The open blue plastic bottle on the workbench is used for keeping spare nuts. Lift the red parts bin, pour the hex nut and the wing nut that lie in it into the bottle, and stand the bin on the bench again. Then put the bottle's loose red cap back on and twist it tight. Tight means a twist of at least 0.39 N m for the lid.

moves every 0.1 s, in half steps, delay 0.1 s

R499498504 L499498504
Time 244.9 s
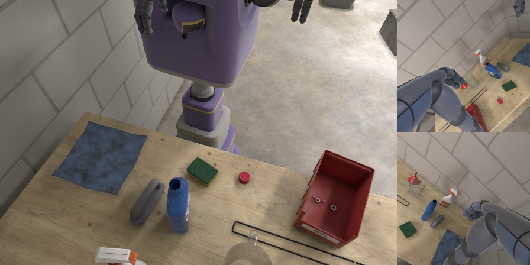C553 R471605421500600500458500409082t517489604i526592607m507592607e417580480 L562593412499600500542501591083t517511604i526408607m507408607e624590468

R499502504 L499500504
R499512504e500512500 L499510504e500512500
R498524503e502526501 L498524503e499526502
R498536503e502538501 L498536503e497538500
R498546503e498544499 L498546503e500546497
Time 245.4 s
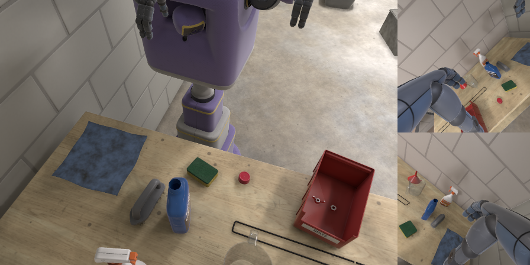C553 R471609421500600501458501409082t517489604i526592607m507592607e417582480 L562597412499600500542501591083t517511604i526408607m507408607e624593468

R499552504e497546498 L499550504e504552495
R499546504e497544498 L499546504e501548496
R499538504e500540497 L499540504e500544497
R499536504e500538497 L498538506e500540497
R498536503e500538497 L498534506e500538497
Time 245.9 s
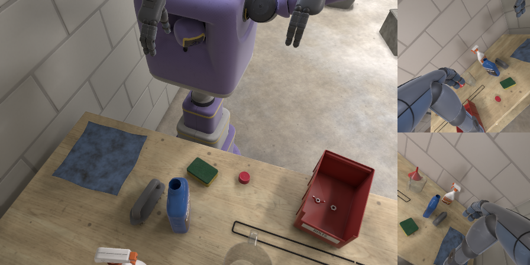C553 R471622421500600501458501409082t517489604i526592607m507592607e416594480 L562610411499600500542501591083t517511604i526408607m507408607e624606468

R498534503e501538498 L498532503e497536498
R499536504e500540497 L498536503e498540496
R499538504e500540497 L499538504e500542497
R499538504e500540497 L499538504e500542497
R499536504e500540497 L499536504e498542496
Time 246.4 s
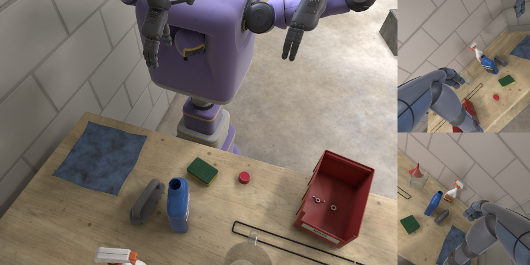C553 R471633421500600501458501409082t517489604i526592607m507592607e416604479 L562621411499600500542501591083t517511604i526408607m507408607e624617467

R499536504e500540497 L498536503e498542496
R499534504e500538497 L499534504e497540498
R499528504e501536498 L499526504e497534500
R498514506e501522498 L499514504e496520502
L499502504
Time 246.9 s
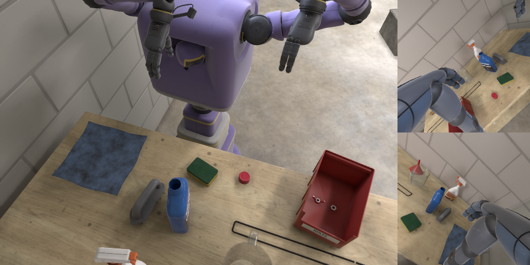C553 R471642421500600501458501409082t517489604i526592607m507592607e416615479 L562630411499600500542501591083t517511604i526408607m507408607e624628467

hold
hold
hold
hold
hold
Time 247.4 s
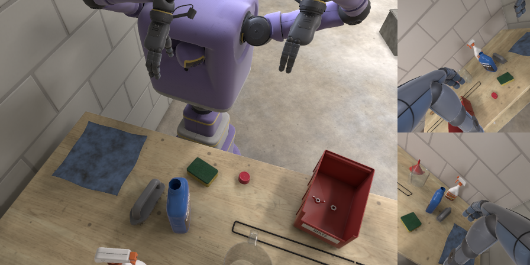C553 R471642421500600501458501409082t517489604i526592607m507592607e416615479 L562630412499600500542501591083t517511604i526408607m507408607e623629467

L500498503499500502500
L505498496499500504500
L511498489500498507500
L516498479500496510500
L518498473497496513500
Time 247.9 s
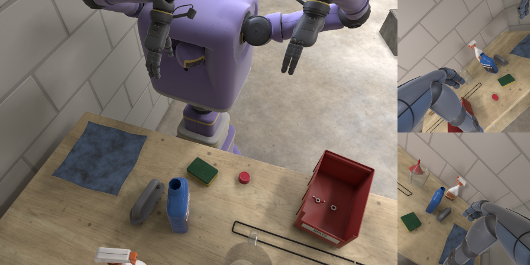C553 R471642422500600501458501409082t517489604i526592607m507592607e416615479 L564630409495600499541503591083t517511604i526408607m507408607e624631466

L522500469498496516500
L525504461499496517500
L527508452498496519500e504548472
L526516447499496522500e500552467
L522522441501496521500e495554461
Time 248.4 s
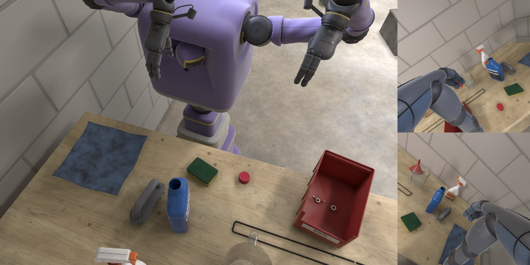C553 R471642421500600501458501409082t517489604i526592607m507592607e415616479 L570632398479598498536510593083t517511604i526408607m507408607e625642460

L517526435501498521500e488556450
L511534430503498520500e482560448
L502540426504498518500e476560446
L489548423505500516500e468556440
L474550422506502515500
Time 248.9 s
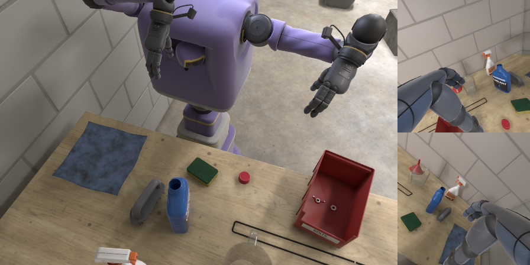C553 R471642421500600501458501409082t517489604i526592607m507592607e415615479 L573641378460592500532514594083t517511604i526408607m507408607e622657447

L457552421506502512500
L440550424505504509500
L427550428506506505500
L413546433506508502500
L400542440504510498500
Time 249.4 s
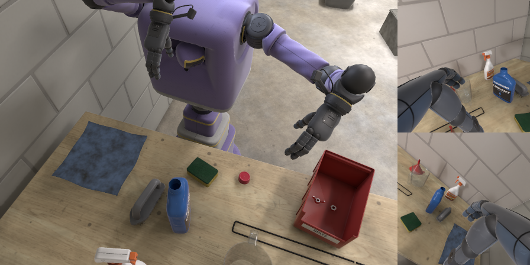C553 R471642421500600501458501409082t517489604i526592607m507592607e415615479 L558656356453588509535510593083t517511604i526408607m507408607e607669429

L391536449503512492500
L385528459501512488500e413490448
L382520470498512486500e415484457
L383514478497512485500e411480462
L384506484495514484500e408474469
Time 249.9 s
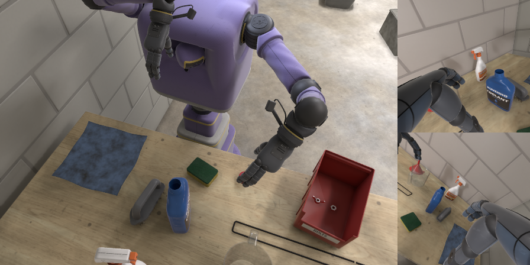C553 R471642421500600501458501409082t517489604i526592607m507592607e415616479 L528665344462591516547504588083t517511604i526408607m507408607e583669414

L389500490492512481500
L396494498490512480500
L405492505490510480500
L414488507487510480500
L424484510486508482500
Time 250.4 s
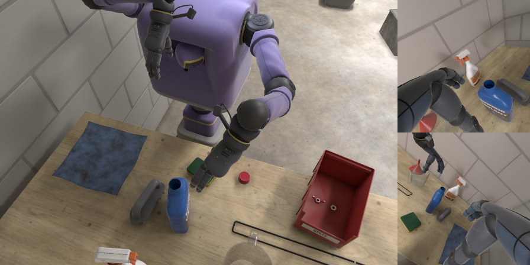C553 R471642421500600501458501409082t517489604i526592607m507592607e416615479 L501665341481597512557501582083t517511604i526408607m507408607e560661408

L433482512488506483500
L445484513489506484500
L454484510491506485500
L464486510491504488500
L473488509493502492500
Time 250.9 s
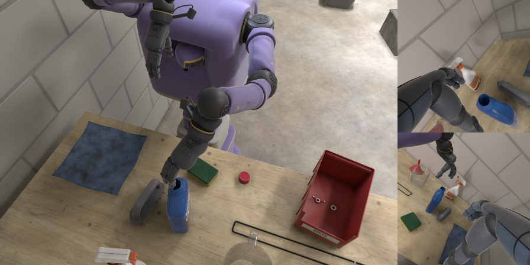C553 R471642421500600501458501409082t517489604i526592607m507592607e416615479 L485662343496600503562500579083t517511604i526408607m507408607e545654409

L481490508495502494500
hold
L498496506
hold
hold
hold
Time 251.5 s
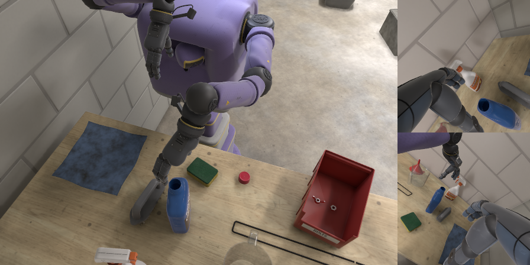C553 R471642421500600501458501409082t517489604i526592607m507592607e416615479 L482660344500600500563500578083t517511604i526408607m507408607e541651410

hold
hold
L500496507
hold
L500496507
L501496506
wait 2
R494500505495504496500 L497512500t500491501i500509500m500509500e502502501
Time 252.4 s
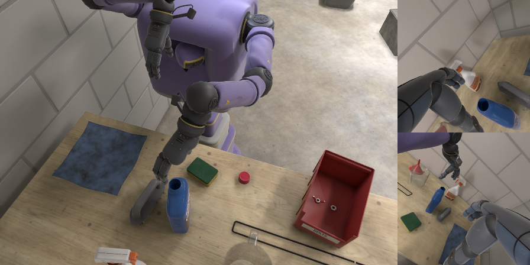C553 R471642421500600501458501409082t517489604i526592607m507592607e416615479 L482660344500600500563500578083t517511604i526408607m507408607e541651410

R487504507489510491500e476494514 L495526496t500489501i500512500m500512500
R475508509481514488500e465486526 L495532494499500502500t500488501i500512500m500512500
R470508512478518486500 L494528495t500495500i500505500m500505500
R467510513477520484500 L496516499t500495500i500505500m500505500
R467514510475522483500 L498502503t500495500i500503500m500501500
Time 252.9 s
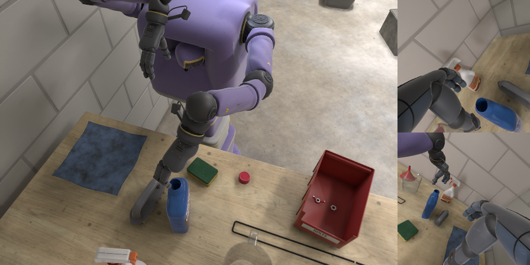C553 R467644422508599488449494414082t517489604i526592607m507592607e409614484 L481667342500600500563500578063t517499606i526420607m507420607e542654409

R469514511475522483500 Lt500485500i500510499m500505500
R470512512475522483500 L502498504t500494500i500503500m500502500
R469512511476522482500 Lt500502500i500501500
R469514511478522483500
R469516511477522484500
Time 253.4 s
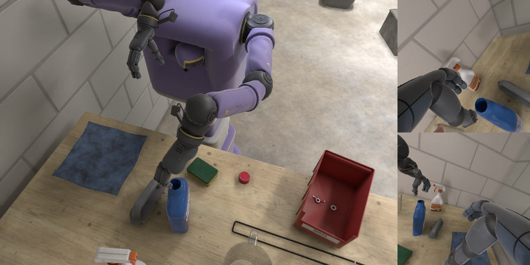C553 R459648424518591463431485429082t517489604i526592607m507592607e398617488 L481667342499600500563500578050t517490606i526425607m507425607e542655409

R469514511475522483500
R469514511475522483500
R470516512475522483500
R471514511475522483500
R470514510475522483500
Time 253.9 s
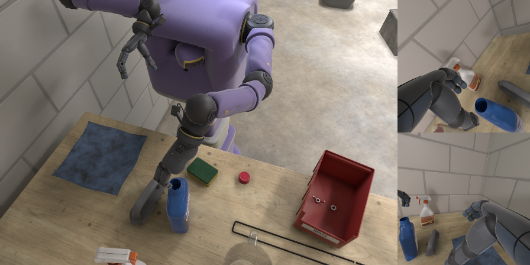C553 R450652426521577440416483448082t517489604i526592607m507592607e391621491 L481667342499600500563500578055t517495606i526424607m507424607e542655409

R470516510475522483500
R471516511477522484500e490518497
R471516511477522484500e494506501
R473518509475522483500e499498502
R472528506475522483500e506500495
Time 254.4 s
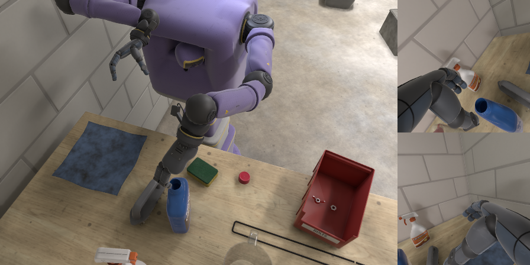C553 R442656427517558420405488470082t517489604i526592607m507592607e388625491 L481667342499600500563500578055t517495606i526424607m507424607e542655409

R472542504475522483500e510504487
R475566496478520483500e524504476
R480586493481518485500e536508462
R487592487486512492500e550508455
R494590485494508495500e545518454
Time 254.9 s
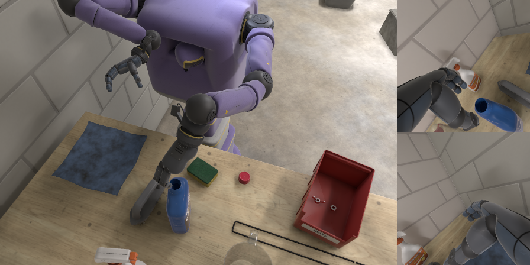C553 R435671426508537408400498491082t517489604i526592607m507592607e393626486 L481667342500600500563500578055t517495606i526424607m507424607e542655409

R497572488497504498500e528528464
R500552493
R500526497
hold
R500498503
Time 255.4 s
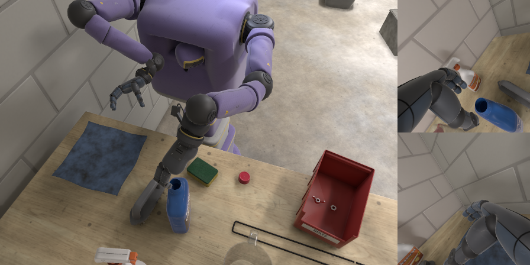C553 R434688422506534406400500494082t517489604i526592607m507592607e400632477 L481668342499600500563500578055t517495606i526424607m507424607e542655409

hold
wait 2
R500496503
R501494506
hold
hold
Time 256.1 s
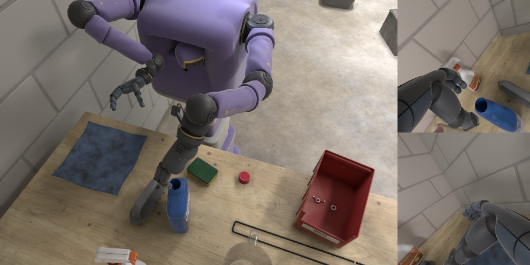C553 R434688423506534406400500494082t517489604i526592607m507592607e400632477 L481667342499600500563500578055t517495606i526424607m507424607e542655409

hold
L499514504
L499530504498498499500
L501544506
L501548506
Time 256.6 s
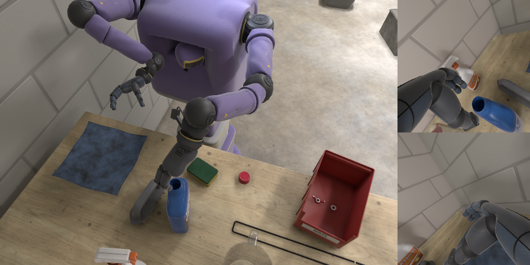C553 R434688423506534406400500494082t517489604i526592607m507592607e400632477 L481672342500600499562501578055t517495606i526424607m507424607e543657409

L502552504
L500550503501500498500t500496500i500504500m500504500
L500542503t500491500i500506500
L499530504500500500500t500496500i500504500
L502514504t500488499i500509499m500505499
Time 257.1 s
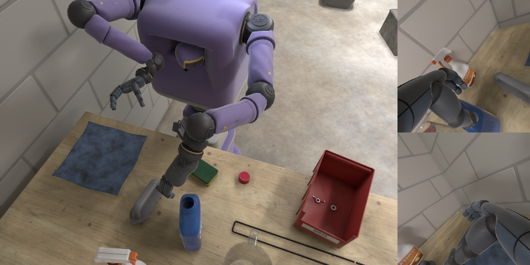C553 R434688423506534406400500494082t517489604i526592607m507592607e400632477 L481685342501600500562500579047t517490606i526428607m507428607e546666409

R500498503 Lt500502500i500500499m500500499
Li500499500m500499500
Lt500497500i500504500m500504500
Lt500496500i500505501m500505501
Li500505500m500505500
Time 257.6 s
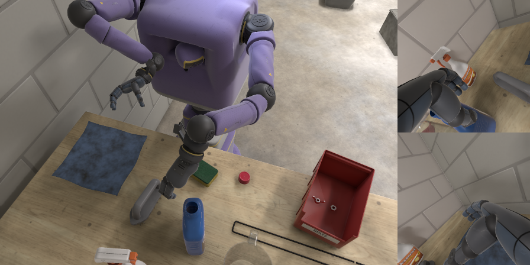C553 R434688423506534406400500494082t517489604i526592607m507592607e400632477 L481687342500600500562500579040t517488606i526432606m507432606e547668409

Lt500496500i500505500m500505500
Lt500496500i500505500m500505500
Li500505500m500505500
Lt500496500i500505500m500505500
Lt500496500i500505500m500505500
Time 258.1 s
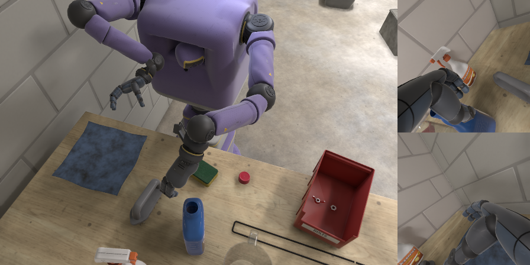C553 R434688423506534406400500494082t517489604i526592607m507592607e400632477 L481687342500600500562500579027t517482606i526439606m507439606e547668409

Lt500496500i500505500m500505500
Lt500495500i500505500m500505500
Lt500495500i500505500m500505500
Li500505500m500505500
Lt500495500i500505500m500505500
